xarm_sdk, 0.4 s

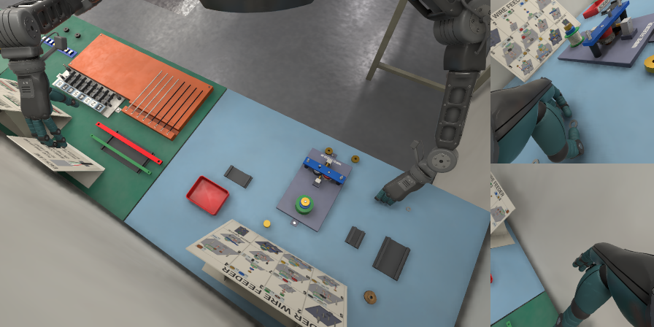R 405 -466 411, 0 0 -100, 100 0 0, 96, tips 15 -12 123, 21 106 124, 4 106 125, -13 107 122. L 435 434 -4, 3 -3 -100, -58 81 -4, 11, tips 18 -29 106, 18 -65 108, 6 -44 74, -10 -40 66. Base. Camera 751 64 974, -40 -12 -91, -6 99 -10
right.set_servo_cartesian([404.9, -466.1, 410.8, 180.0, 0.0, 90.0])
right.set_gripper_position(850)
right.move_thumb(14.9, -12.0, 123.1)
right.move_index(21.1, 105.6, 124.2)
right.move_middle(3.9, 106.3, 125.3)
right.move_ring(-12.5, 106.7, 121.6)
left.set_servo_cartesian([435.2, 434.4, -3.9, -177.5, 0.3, -144.6])
left.set_gripper_position(96)
left.move_thumb(17.8, -28.6, 106.3)
left.move_index(17.8, -65.3, 107.6)
left.move_middle(6.5, -43.6, 74.3)
left.move_ring(-9.9, -40.2, 66.5)
base.move(0.0, 0.0, 0.0)

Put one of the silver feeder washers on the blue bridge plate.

right.set_servo_cartesian([405.0, -466.5, 411.1, 180.0, 0.0, 90.1])
left.set_servo_cartesian([436.3, 432.6, -4.9, -177.4, 0.3, -144.6])
left.set_gripper_position(58)
left.move_thumb(17.6, -33.2, 106.6)
left.move_index(17.8, -60.3, 107.6)
left.move_middle(6.5, -43.6, 74.4)
left.move_ring(-9.9, -40.2, 66.6)
